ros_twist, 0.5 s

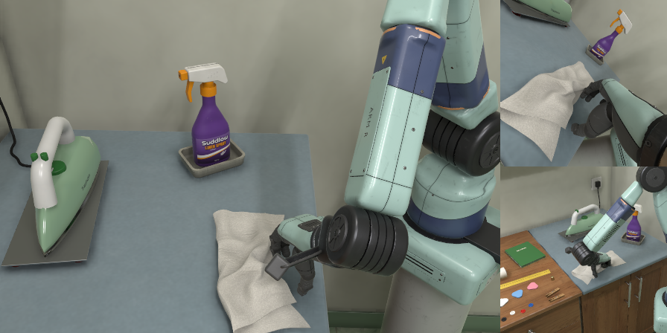R 86 375 32, 15 -7 -99, 93 -32 17, 57, tips 15 11 125, 23 83 126, 6 83 126, -10 40 66, -21 39 59. Camera -288 812 635, 60 -56 -57, -68 -73 0

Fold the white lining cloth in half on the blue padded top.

twist: {linear: {x: 0.001, y: 0.006, z: -0.002}, angular: {x: -0.01, y: -0.02, z: 0.00}}
gripper: {position: 0.058}
thumb: {thumb_x: 0.000, thumb_y: 0.000, thumb_z: 0.000}
index: {index_x: 0.000, index_y: 0.000, index_z: 0.000}
middle: {middle_x: 0.000, middle_y: 0.000, middle_z: 0.000}
ring: {ring_x: 0.000, ring_y: 0.000, ring_z: 0.000}
little: {little_x: 0.000, little_y: 0.000, little_z: 0.000}
